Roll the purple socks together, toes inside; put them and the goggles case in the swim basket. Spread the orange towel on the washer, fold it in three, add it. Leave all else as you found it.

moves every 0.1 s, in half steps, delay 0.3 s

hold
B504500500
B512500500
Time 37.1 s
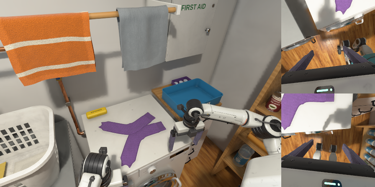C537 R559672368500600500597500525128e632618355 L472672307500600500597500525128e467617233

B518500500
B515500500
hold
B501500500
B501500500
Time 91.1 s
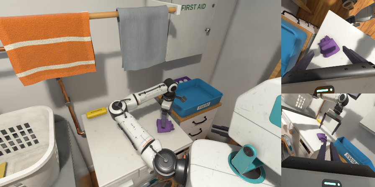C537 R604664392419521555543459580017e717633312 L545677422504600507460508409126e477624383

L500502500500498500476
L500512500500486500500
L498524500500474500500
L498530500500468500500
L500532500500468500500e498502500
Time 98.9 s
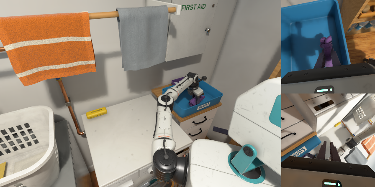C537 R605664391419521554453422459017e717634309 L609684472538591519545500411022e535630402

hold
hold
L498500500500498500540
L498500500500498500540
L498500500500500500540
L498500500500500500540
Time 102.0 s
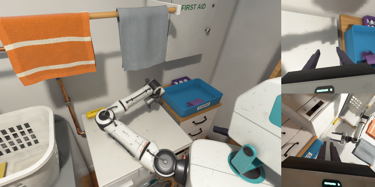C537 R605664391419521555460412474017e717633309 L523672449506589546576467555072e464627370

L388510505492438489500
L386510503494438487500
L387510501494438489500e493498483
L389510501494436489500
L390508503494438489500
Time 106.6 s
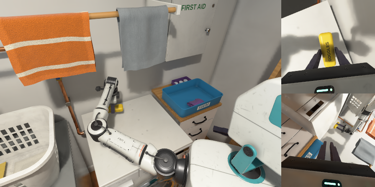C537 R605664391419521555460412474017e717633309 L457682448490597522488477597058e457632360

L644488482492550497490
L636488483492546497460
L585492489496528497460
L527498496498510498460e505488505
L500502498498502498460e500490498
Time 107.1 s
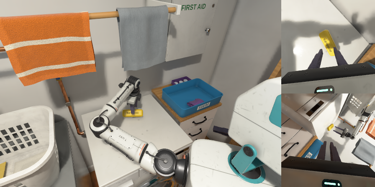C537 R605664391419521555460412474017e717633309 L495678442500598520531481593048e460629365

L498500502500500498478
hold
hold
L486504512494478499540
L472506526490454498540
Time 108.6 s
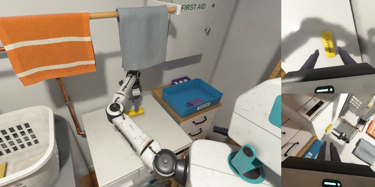C537 R605664391419521555460412474017e717633309 L491680454500600500472500596082e474625382

L498536500502498500500e492504497
L498570498500494500500
L498574498500494500500
L500560500
L500550500
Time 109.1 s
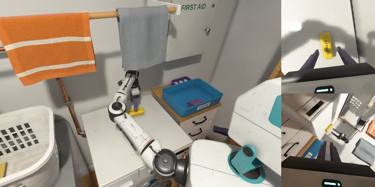C537 R605664391419521555460412474017e717633309 L490683455500600500468500595082e475625382

L500546500
L500528500
hold
hold
hold
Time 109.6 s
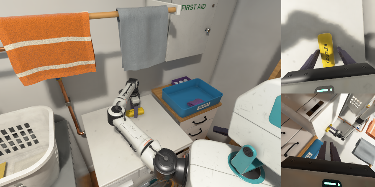C537 R605664391419521555460412474017e717633309 L490700455500600500466500594082e474631382

L500500500
L500500500500500500460
L502500500500500500460
L502500500500500500460
L504500501500500500460
L502498500500500500460
L500498500500500500490
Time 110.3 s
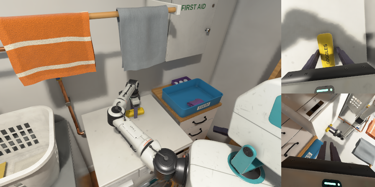C537 R605664391419521555460412474017e717633309 L490701455500600500466500594063e473631382

L498498500500500500490
L496500499500500500490
L505478497500502500500
L521442493500504500500
L542418488502514500500
L562416481502530500500e503468496
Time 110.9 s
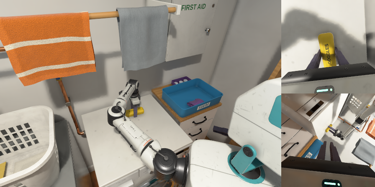C537 R605664391419521555460412474017e717633309 L490701455500600500466500594054e473631382

L585426475504546499500e503470496
L608436466505558497500e508478503
L623444462505562497500e517478511
L631450462505564497500e527474518
L634454460505566497500
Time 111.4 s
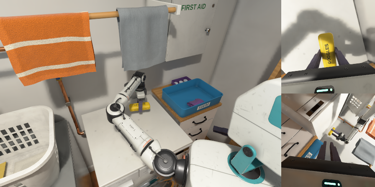C537 R605664391419521555460412474017e717633309 L503682451501600503487497599054e473625381

L634456458505566497500
L631458468507564497500
L626462483507564497500
L615474518505564497500
L600486562505558497500e598484544
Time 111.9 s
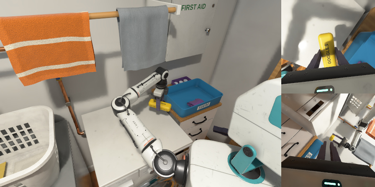C537 R605664391419521555460412474017e717633309 L538669440506600506546492588054e481619386

L587504592505546497500e609492539
L575522603505530497500
L559550590504514499500
L540578567
L522586542
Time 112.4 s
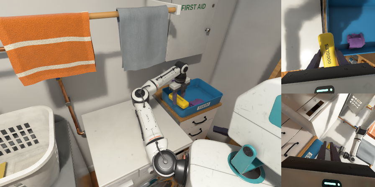C537 R605664391419521555460412474017e717633309 L568663449512599505585487551054e506614397

L511576522
L504564511
L501556504
L500540502
L500518500e498500500
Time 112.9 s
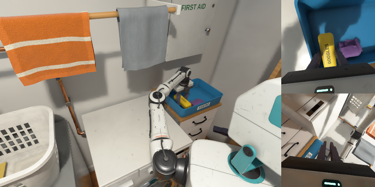C537 R605664391419521555460412474017e717633309 L579681464513599506588486545054e524624401

hold
hold
hold
R500500500500500500540 L500500500500500500515
R500498502500500500540
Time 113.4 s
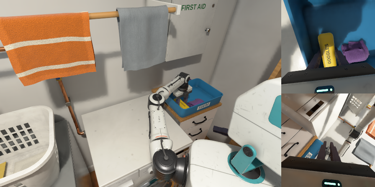C537 R605664391419521555460412474017e717633309 L579689464513599507588486545054e523627402

R502498502500500500540 L500498498
R502498502500500500531
hold
R498500498 L498494500
R498502498 L494460499
R498502498 L488422496
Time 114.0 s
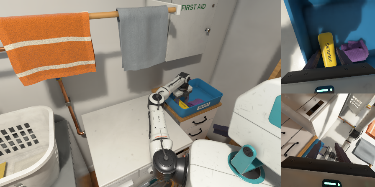C537 R605664392419521555460412474060e717633309 L579689464513599507588486545069e523627402

R500502498 L487402494
L489402490
R500500500 L494410473
L499418451e476454486
L503426426500502502500
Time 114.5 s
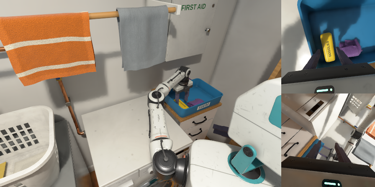C537 R605664391419521555460412474060e717633309 L577675463513599507588486545069e522621401

R499498504 L505436404500506502500
R495494517502504498500 L493454402499518506500
R491490533507506497500 L475470411498534510500
R486484550510510498500 L453488426500552514500e450490484
R480476566512514500500 L430500441503566521500e443486477
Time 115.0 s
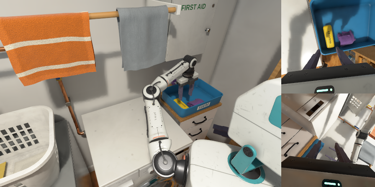C537 R605664391419521555460412474060e717633310 L577654448512599507589486543069e514610397

R473466573514516500500 L413508460508570526500e438484470
R468458576516518502500 L406512479514568528500e435488466
R462446577519518505500 L398514502524562530500e429494461
R456436574521520507500 L393514526533554534500e424506458
R451428569521522511500 L390506554543544535500e427520460
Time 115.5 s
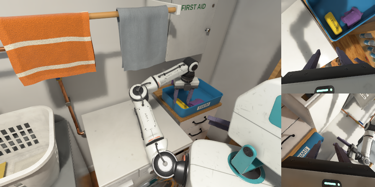C537 R600658406425517564456415471060e713633323 L562650430500600509600501496069e499606391

R448422561520520515500 L393496574551534534500e428530458
R450422551517518519500 L402478586560524532500e432534455
R451424539515518521500 L412460587564518530500
R455428527513516520500 L424440583566516531500
R460434520513514520500 L436426575568514529500
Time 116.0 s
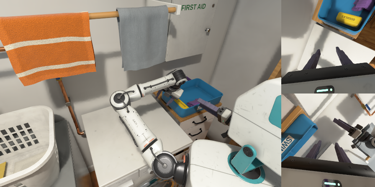C537 R588640425437498578457418463060e699634344 L534652439482586547582539459069e478609380

R466440513511514520500 L448412559570514529500
R469444507509514520500 L461404541568514531500
R469448503507512519500 L479400521565516534500
R474452500507510519500 L495400505565518536500
R476456498507510519500e446502522 L516408486561522540500
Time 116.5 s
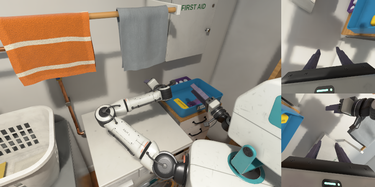C537 R576622433451478585467415459060e682638358 L515636460475536590561578486069e464621369

R479460495505510519500 L533420471556524543500
R479462493503508519500 L547432459553526547500
R483468493503508519500 L554448454547526548500
R489480494 L537472467530518531500
R496494497
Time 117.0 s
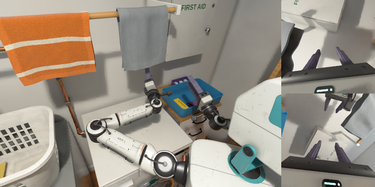C537 R569609433465465587478413456060e667640365 L515611460491475596532591527069e456631357

hold
R502500500500500500500
hold
hold
B500500503
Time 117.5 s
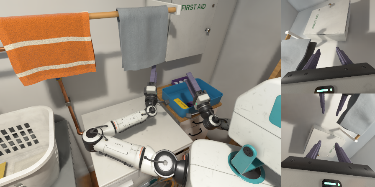C537 R567604432472461588484412456060e660641367 L523604453511454588516588544069e453636351

B500500510
B500500521
R498500500 L498500500 B500500532
R496500499 B500500542
L498500498 B500500551
